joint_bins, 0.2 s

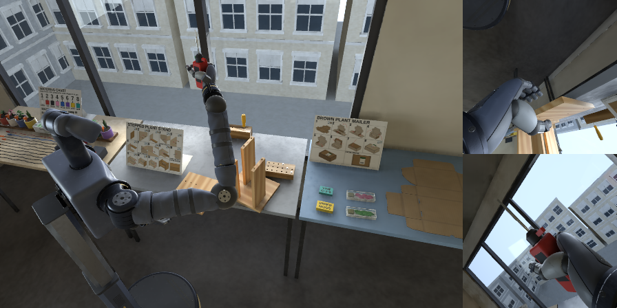R joints 85 38 -42 95 104 -32 68, 549 -49 1693, -15 99 8, 95 13 28, 0, tips 24 33 125, 21 47 113, 6 33 95, -8 32 95, -26 44 104. L joints 18 28 -106 77 -49 -71 -38, 344 162 820, 99 10 6, -8 18 98, 56, tips 15 -11 124, 21 -82 125, 4 -83 126, -12 -83 122, -28 -85 109. Torso joints 927. Base. Camera -70 -969 2225, 48 57 -67, 72 -69 -8

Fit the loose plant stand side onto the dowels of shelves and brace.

128 128 128 128 128 128 129 0 128 128 128 128 128 128 128 128 128 128 128 128 128 128 128 134 116 132 119 151 131 94 150 128 128 128 128 128 128 128 128 128 128 128 128 128 128 128 128 128 128 128
